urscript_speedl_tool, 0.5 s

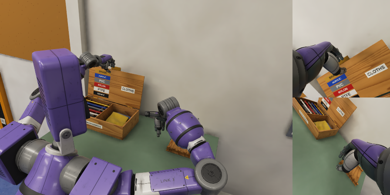R 93 585 792, 0 100 0, -4 0 100, 26, tips 15 26 124, 21 67 125, 4 68 125, -12 67 121. L -193 432 1213, 22 82 52, -32 57 -76, 30, tips 15 -24 124, 21 -69 125, 4 -70 125, -13 -70 122. Base. Camera 787, 3 46 89, 100 -6 0

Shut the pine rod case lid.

speedl(in_tool([0.000, 0.000, 0.000, 0.00, 0.00, 0.00]), a=5) # right
rq_move(185) # right
set_thumb([0.000, 0.000, 0.000]) # right
set_index([0.000, 0.000, 0.000]) # right
set_middle([0.000, 0.000, 0.000]) # right
set_ring([0.000, 0.000, 0.000]) # right
speedl(in_tool([-0.016, -0.080, 0.069, 0.10, 0.00, 0.01]), a=5) # left
rq_move(176) # left
set_thumb([0.000, 0.000, 0.000]) # left
set_index([0.000, 0.000, 0.000]) # left
set_middle([0.000, 0.000, 0.000]) # left
set_ring([0.000, 0.000, 0.000]) # left
set_base([0.000, 0.000, 0.000])
